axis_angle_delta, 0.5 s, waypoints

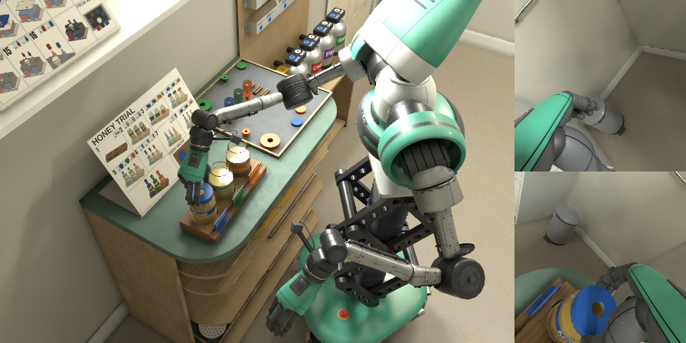R 577 56 945, 1 0 -100, 37 93 0, 64, tips 15 7 125, 24 87 125, 6 86 125, -10 41 58, -21 40 52. L 351 455 969, -1 1 -100, -82 -57 0, 96, tips 15 12 123, 21 -106 124, 4 -106 125, -12 -107 122, -28 -104 102. Base. Camera 448 1001 2083, -3 -67 -74, -100 5 -1

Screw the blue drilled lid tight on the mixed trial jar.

right position: 0.1 0.0 0.1; rotation: 0.36 -0.74 0.57 0.3; gripper: 7.7; thumb: 0.0 -0.8 0.0; index: 0.0 0.8 0.0; middle: 0.0 0.8 0.0; ring: 0.0 0.0 0.2; little: 0.0 0.0 0.1
left position: 0.0 0.0 0.1
base: 0.0 0.0 0.0
